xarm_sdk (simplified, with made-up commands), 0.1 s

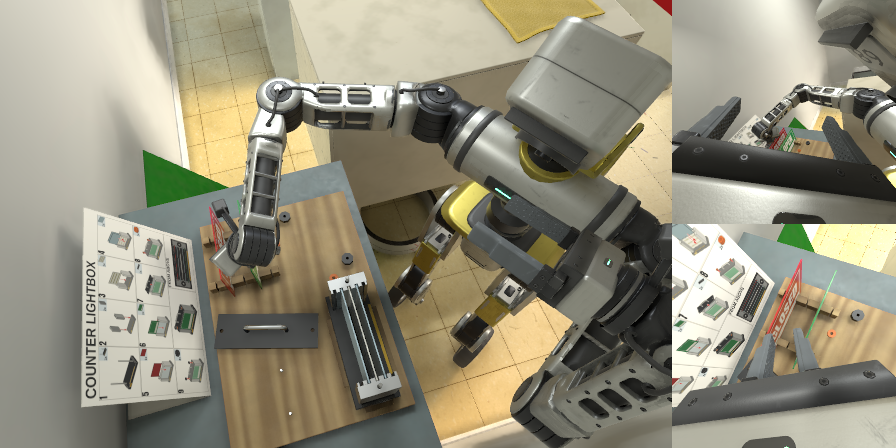R 488 -384 1049, 5 -58 -82, -100 -9 0, 26. L 298 18 1430, 0 -100 -6, -84 3 -53, 110. Base. Camera 576 43 1845, -31 -34 -89, -69 72 -3
right.set_servo_cartesian([488.0, -384.2, 1048.7, -179.9, -35.3, -85.1])
right.set_gripper_position(201)
left.set_servo_cartesian([297.5, 18.4, 1430.3, -96.5, -57.4, -174.4])
left.set_gripper_position(850)
base.move(0.0, 0.0, 0.0)

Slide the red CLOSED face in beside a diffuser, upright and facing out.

right.set_servo_cartesian([492.2, -405.0, 1040.7, -180.2, -35.8, -94.5])
left.set_servo_cartesian([297.7, 18.4, 1430.3, -96.5, -57.5, -174.4])
